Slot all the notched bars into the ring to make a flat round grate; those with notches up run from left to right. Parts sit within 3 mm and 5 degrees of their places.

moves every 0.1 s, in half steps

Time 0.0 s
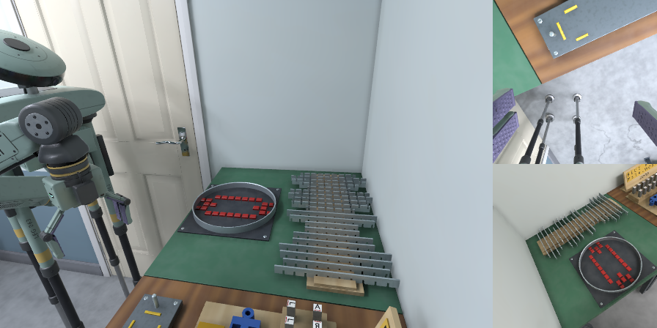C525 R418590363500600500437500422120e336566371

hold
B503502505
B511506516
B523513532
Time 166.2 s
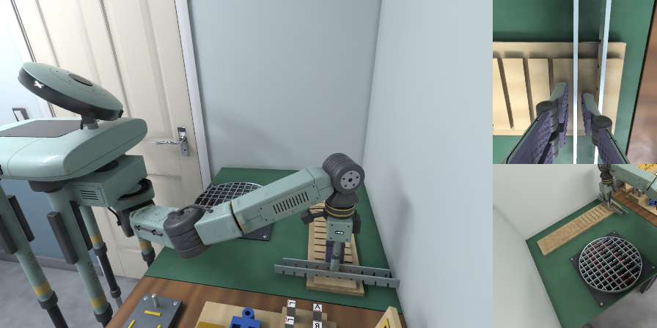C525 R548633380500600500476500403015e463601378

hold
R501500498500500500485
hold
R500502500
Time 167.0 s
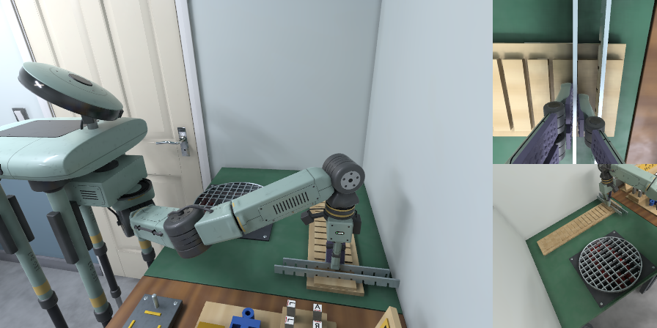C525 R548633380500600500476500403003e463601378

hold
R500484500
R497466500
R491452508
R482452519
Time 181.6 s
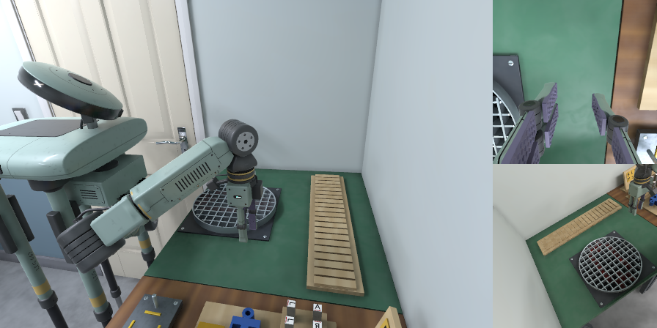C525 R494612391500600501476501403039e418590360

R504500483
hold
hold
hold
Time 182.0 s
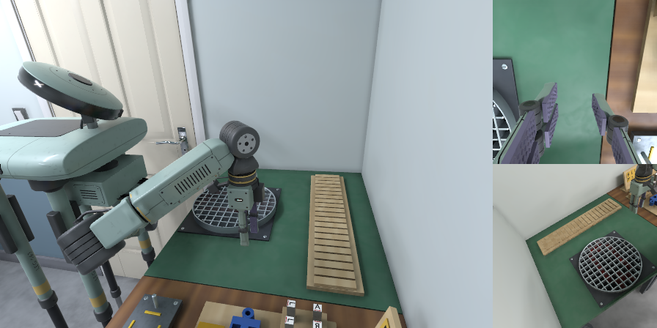C525 R495612388500600500476500403039e418591360

hold
hold
hold
hold
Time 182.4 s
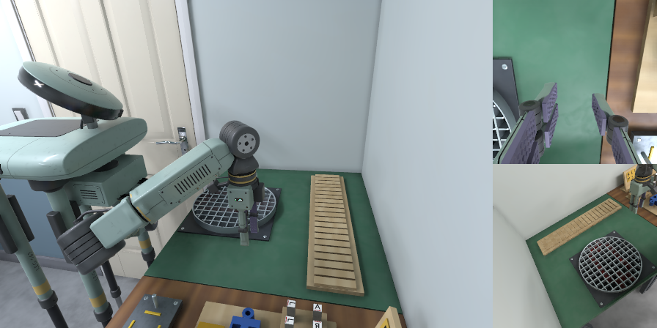C525 R495612388500600500476500403039e418591360

hold
hold
hold
hold
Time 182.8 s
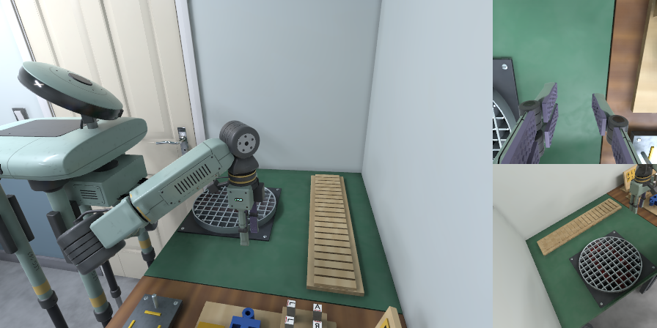C525 R495612388500600500476500403039e418591360

done
